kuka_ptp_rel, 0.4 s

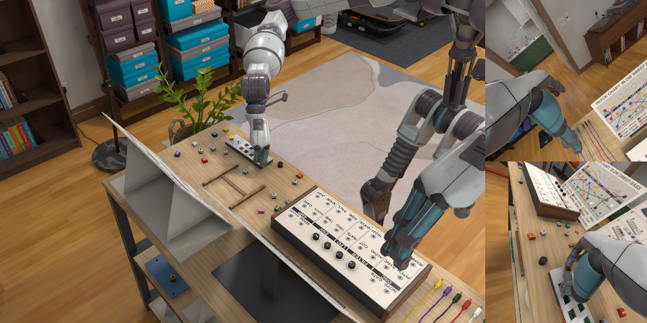R joints 60 59 -70 107 73 -44 -14, 599 -198 23, -2 0 -100, 55 84 -1, 1, tips 23 42 133, 27 73 135, 9 54 80. L joints 99 64 -60 88 73 -80 20, 771 488 483, 0 0 -100, -100 0 0, 119, tips 22 14 152, 30 -130 154, 6 -130 154. Torso joints 534. Base. Camera 1186 668 936, -38 -65 -66, -86 52 -1

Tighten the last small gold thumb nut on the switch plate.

R: PTP_REL {A1 -8.21, A2 -1.29, A3 6.67, A4 7.16, A5 -31.26, A6 -9.65, A7 44.84}
R: GRIP(0.0)
R: SET_middle({middle_x 0.0, middle_y 1.0, middle_z -0.1})
